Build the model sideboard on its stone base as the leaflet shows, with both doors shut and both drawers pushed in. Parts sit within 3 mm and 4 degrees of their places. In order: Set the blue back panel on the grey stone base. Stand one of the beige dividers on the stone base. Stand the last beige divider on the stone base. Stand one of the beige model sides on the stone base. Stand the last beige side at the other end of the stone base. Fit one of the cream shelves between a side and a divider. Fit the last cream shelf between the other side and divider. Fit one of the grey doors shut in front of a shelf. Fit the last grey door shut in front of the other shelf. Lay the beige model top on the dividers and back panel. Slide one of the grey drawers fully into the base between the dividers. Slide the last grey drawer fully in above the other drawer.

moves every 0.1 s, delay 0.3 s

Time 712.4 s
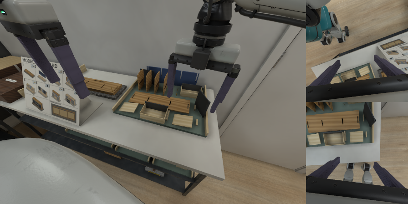C542 R530561317500600500586500449128e577506259 L443544313500600500414500551128e383496271 E530542

hold
R500497500 L500497500
R500491500e500491500 L500491500e500491500
R500483500e500482500 L500483500e500483500
R500477500e499478500 L500477500e500478500
R500475500e499478500 L500475500e501478500
R500478500e499479500 L500478500e501479500
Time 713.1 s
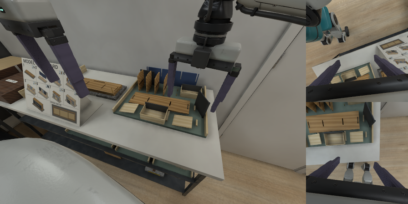C542 R530561317500600500586500449128e577506259 L443543313500600500414500551128e383495271 E530542

R500480500e500481500 L500480500e500480500
R500481500e500481500 L500481500e500480500
R500484500e501481500 L500483500e499481500
R500490500e502485501 L500490500e498486501
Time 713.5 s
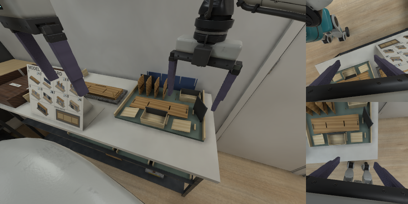C542 R530559317500600500586500449128e576505259 L443542313500600500414500551128e384495271 E530542

hold
R500500500 L500500500
hold
hold
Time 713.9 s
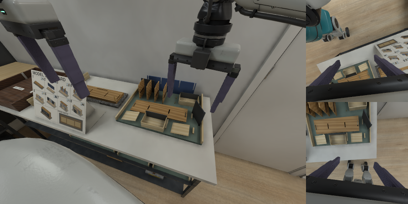C542 R530562317500600500586500449128e577506259 L443545313500600500414500551128e383496272 E530542

hold
B500500501
B500500506
B500500513
B500500521
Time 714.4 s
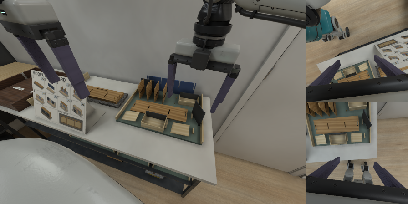C542 R530561317500600500586500449128e577506259 L443544313500600500414500551128e383496271 E530542

R499500500 B500500528
L499500500 B500500535
B500500542
B500500548
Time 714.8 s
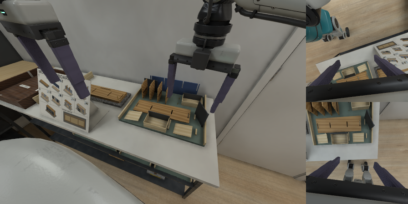C542 R530561317500600500586500449128e576506260 L443544313500600500414500551128e382496270 E530542

B500500553
R499500501 B500500559
B500500564
B500500568
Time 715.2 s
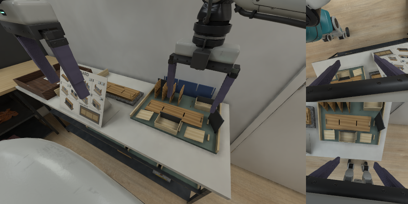C542 R530561317500600500586500449128e576506261 L443544313500600500414500551128e382496269 E530542

L499500499 B500500572
B500500575
B500500578
B500500580
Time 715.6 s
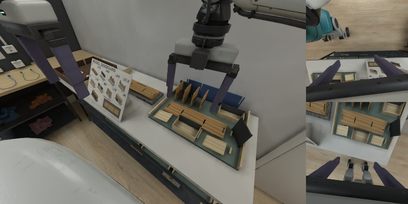C542 R530561317500600500586500449128e575506262 L443544313500600500414500551128e381496268 E530542

B500500581
B500500581
B500500581
B500500580
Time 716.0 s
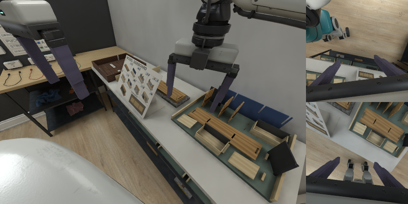C542 R530561317500600500586500449128e575506262 L443544312500600500414500551128e381496268 E530542

B500500579
B500500577
B500500575
B500500571
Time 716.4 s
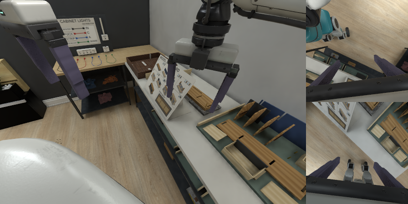C542 R530561317500600500586500449128e575506262 L443544312500600500414500551128e381496268 E530542

B500500567
B500500562
B500500557
B500500552
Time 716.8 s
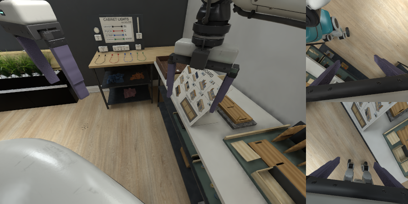C542 R530561317500600500586500449128e575506261 L443544312500600500414500551128e381496269 E530542

B500500546
L501500501 B500500540
B500500533
R501500499 B500500526
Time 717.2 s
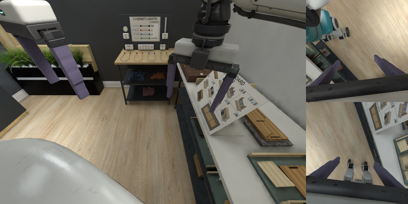C542 R530561317500600500586500449128e575506261 L443544312500600500414500551128e382496270 E530542

B500500519
B500500512
L501500500 B501500505
B508500501
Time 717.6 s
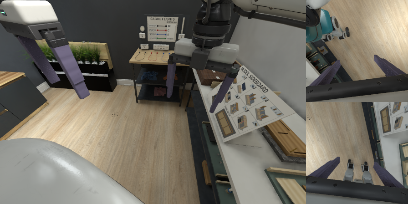C542 R530561317500600500586500449128e576506260 L443544313500600500414500551128e383496271 E530542

R501500501 B521500499
L501500502 B535500500
B547500500
B555500500
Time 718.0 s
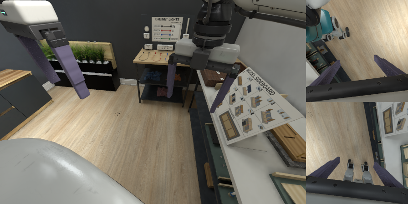C542 R530561317500600500586500449128e578506261 L443544313500600500414500551128e384496274 E530542

B558500500
B556500501
B550500501
B541500500
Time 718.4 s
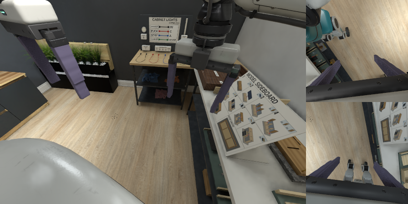C542 R530561317500600500586500449128e578506262 L443544313500600500414500551128e385496274 E530542

R499499498 B529500500
B514500500
B503500499
B498500495
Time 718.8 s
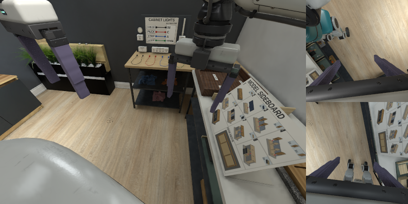C542 R530561317500600500586500449128e577506260 L443544313500600500414500551128e383496272 E530542

B499500490
B500500486
B501500481
B501500477
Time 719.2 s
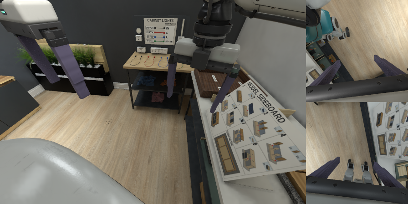C542 R530561317500600500586500449128e577506259 L443544313500600500414500551128e384496272 E530542

B500500472
R501500500 L501500500 B500500468
B500500463
B500500459
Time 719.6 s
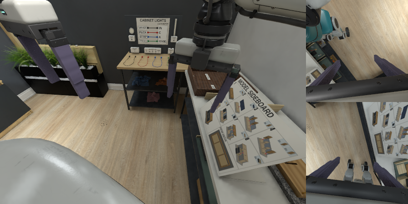C542 R530561317500600500586500449128e577506258 L443544313500600500414500551128e384496273 E530542

B500500455
B500500451
B500500448
L501500501 B500500444
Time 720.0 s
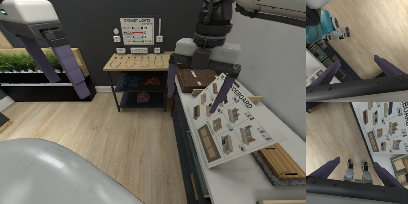C542 R530561317500600500586500449128e578506257 L443544313500600500414500551128e384496274 E530542

B500500440
R501500500 B500500437
B500500434
B500500431
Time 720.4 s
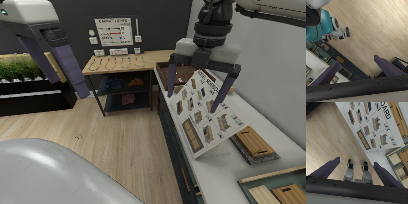C542 R530561317500600500586500449128e578506257 L443544313500600500414500551128e385495274 E530542

B500500429
B500500427
B500500424
B500500422
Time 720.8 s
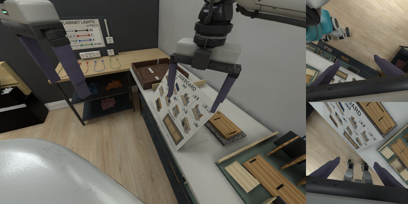C542 R531561317500600500586500449128e578506256 L443544313500600500414500551128e385495275 E530542

B500500420
B500500419
R500500499 B500500418
B500500417
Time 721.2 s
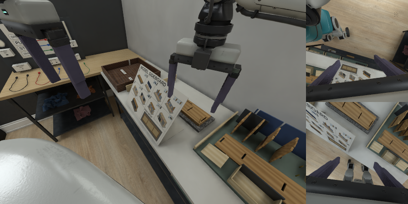C542 R531561317500600500586500449128e578506256 L443544313500600500414500551128e385495275 E530542

B500500416
B500500415
B500500415
B500500416
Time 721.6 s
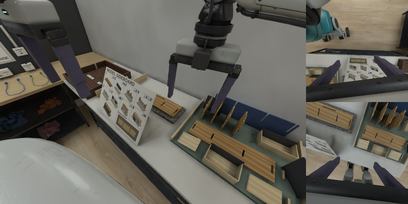C542 R531561317500600500586500449128e579506256 L443544313500600500414500551128e385495275 E530542

B500500416
B500500417
B500500418
B500500419
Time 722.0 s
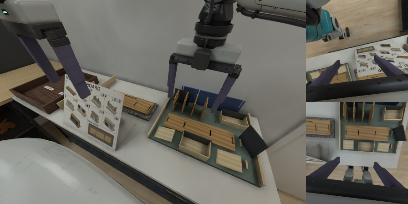C542 R531561317500600500586500449128e579506256 L443544313500600500414500551128e385495275 E530542

B500500420
B500500421
B500500423
B500500426
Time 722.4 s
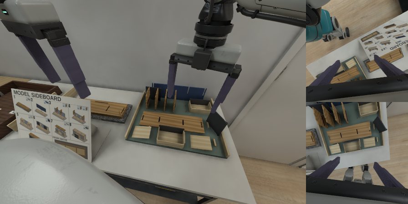C542 R531561317500600500586500449128e579506256 L443544313500600500414500551128e385495275 E530542

B500500428
B500500431
B500500434
B500500436
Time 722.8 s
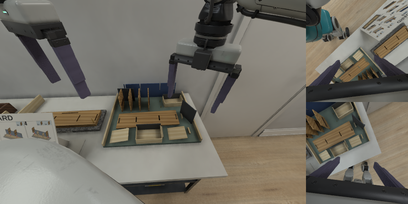C542 R531561317500600500586500449128e578506256 L443544313500600500414500551128e385495275 E530542

B500500439
B500500443
B500500447
B500500450
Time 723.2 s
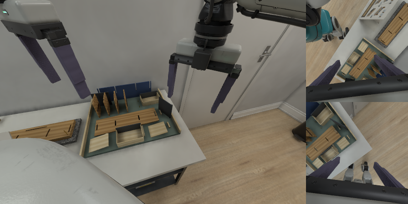C542 R531561317500600500586500449128e578506257 L443544313500600500414500551128e385495274 E530542

B500500454
B500500458
R499500501 B500500463
L499500499 B500500467
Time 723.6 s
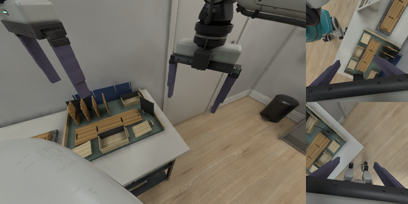C542 R531561317500600500586500449128e578506257 L443544313500600500414500551128e384495274 E530542

B500500471
B500500475
B500500480
B500500485
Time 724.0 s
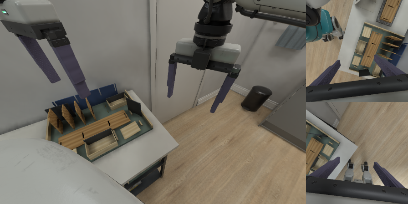C542 R530561317500600500586500449128e577506258 L443544313500600500414500551128e384496273 E530542

R499500500 L499500500 B500500489
B500500494
hold
hold
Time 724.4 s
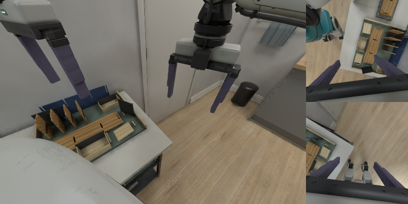C542 R530561317500600500586500449128e577506259 L443544313500600500414500551128e383496272 E530542

hold
E512503
E533508
E550512
E549512
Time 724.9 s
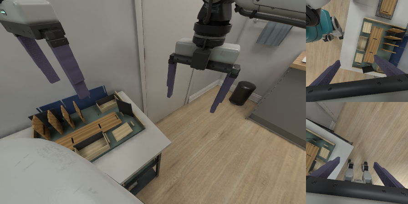C542 R530561317500600500586500449128e577506259 L443544313500600500414500551128e383496272 E531542

hold
hold
hold
hold
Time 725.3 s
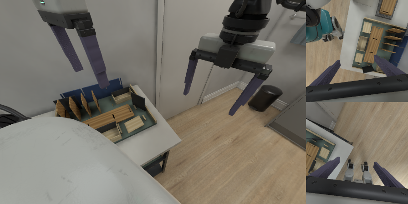C545 R546560310500600500575500434128e581505245 L460543322500600500425500566128e393495293 E541544

hold
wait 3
L500500501500499500500
L499500502500497499500
L499499504500494499500
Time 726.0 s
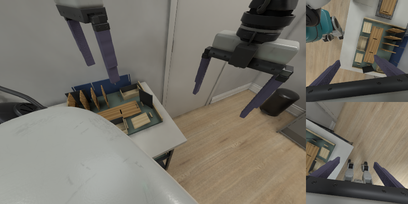C545 R549560309500600500573500432128e581505242 L463543324500600500427500568128e395495297 E543545

L499498506500492498500e498503501
L498498507501489498500e497506502
L497499509501487497500e496507501
L497498511500484496500e496506500
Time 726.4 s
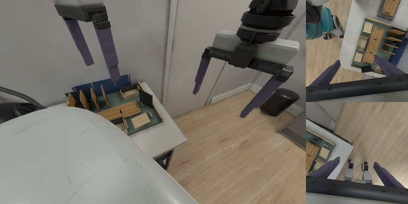C545 R549560309500600500573500432128e581505242 L462543325502600500422501562128e395496297 E543545

L496498512500482496500e496507500
L495498513500480496500e495509501
L495498515499477495500e495509501
L494499517498475495500e494510501
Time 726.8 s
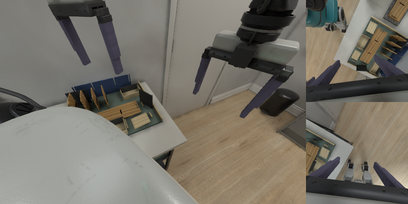C545 R549560309500600500573500432128e581505242 L461542330507600502409506541128e393499297 E543545

L492500518498473495500e495511502
L491500519498471494500e495512502
L491500520497469494500e494513502
L490502521495468494500e495514504
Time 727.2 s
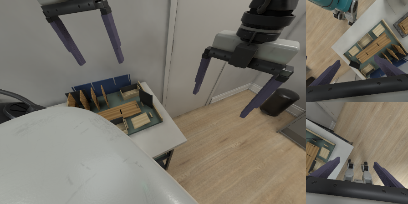C545 R549560309500600500573500432128e581505242 L458541337514599503401514504128e390503298 E543545

L489503522494467494500e495515504
L488504523494465494500e496515504
L488506523493463494500e496516504
L487507523492462493500e497516505
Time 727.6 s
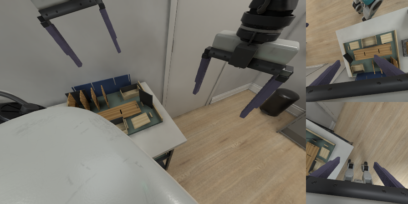C545 R549560309500600500573500432128e581505242 L454542347522597505414522455128e388510299 E543545

L487509523491462493500e497516505
L487511523490461494500e499516508
L488512523488461494500e500517509
L488514523487460494500e501516509
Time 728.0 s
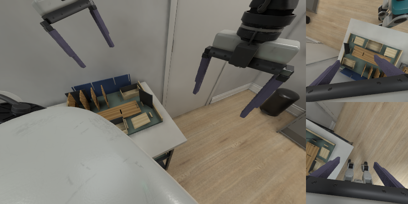C545 R549560309500600500573500432128e581505242 L448545357529595507456520413128e386517301 E543545

L487516523487460495500e502514509
L488516523487460496500e503514510
L489517522486460496500e504514511
L490518521486460497500e504511509
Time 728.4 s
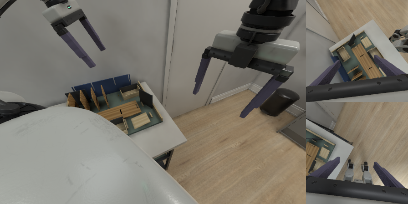C545 R549560309500600500573500432128e581505242 L442551367533594508517502401128e387524305 E543545

L491519520486460498500e505511510
L491519520486460498500e506511511
L491518519486460499500e506510510
L492518518487461499500e506510511
